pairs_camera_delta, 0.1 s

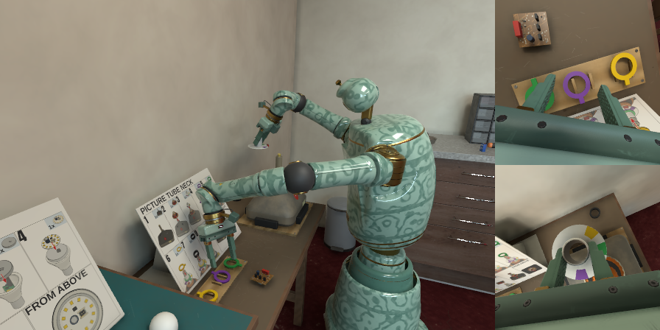R 49 -103 1390, -44 73 53, 56 -23 79, 34. L -76 298 1011, 20 98 0, -78 16 -60, 65. Base. Camera 665, 0 -95 -30

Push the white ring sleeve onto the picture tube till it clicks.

R: position x=+33 y=+0 z=-4 rotation rx=+0.0 ry=+9.5 rz=+2.4 grip=-10 | L: position x=+0 y=+0 z=+0 | base forward=+0 left=+0 turn_left=+0.0
